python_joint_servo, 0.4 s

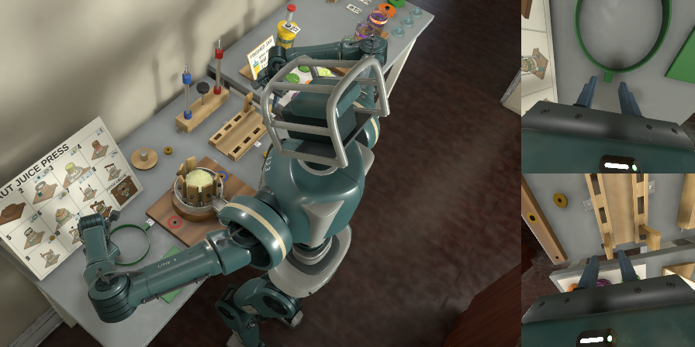R joints 98 77 -114 111 -94 75 -56, 390 -383 144, 0 -1 -100, 100 0 0, 34. L joints 82 66 -112 95 -97 61 -58, 427 384 49, 1 0 -100, -100 0 -1, 39. Torso joints 455. Base. Camera -175 659 1395, 26 -50 -82, -80 -59 11
right.servo_j([1.716, 1.336, -1.993, 1.929, -1.648, 1.302, -0.972])
right.gripper.move(0.034)
left.servo_j([1.434, 1.150, -1.956, 1.662, -1.693, 1.059, -1.019])
left.gripper.move(0.039)
torso.move(0.455)
base.move(0.000, 0.000, 0.000)

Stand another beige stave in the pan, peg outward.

right.servo_j([1.673, 1.294, -2.067, 1.887, -1.683, 1.189, -0.959])
right.gripper.move(0.007)
left.servo_j([1.433, 1.150, -1.956, 1.661, -1.693, 1.058, -1.019])
